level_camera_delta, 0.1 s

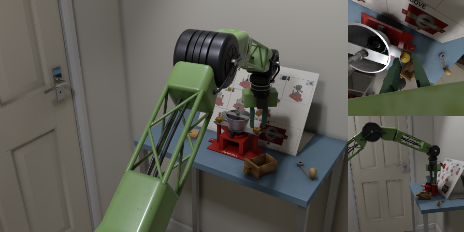R 268 719 1320, -1 100 1, 100 1 2, 29. Base. Camera 832, -1 45 89, 100 3 0

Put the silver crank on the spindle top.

R525482484510506499506 B500500500
